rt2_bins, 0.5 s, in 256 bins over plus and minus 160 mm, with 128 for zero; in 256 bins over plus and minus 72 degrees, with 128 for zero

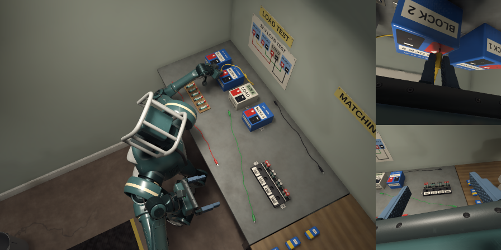R 336 -155 468, 71 64 -31, 70 -70 15, 110. L 121 697 115, 35 64 -69, -87 49 1, 13. Base. Camera 445 -419 1471, -25 44 -87, 93 35 -9

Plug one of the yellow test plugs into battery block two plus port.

0 128 128 128 128 128 128 0 128 128 112 128 128 128 255 128 128 128
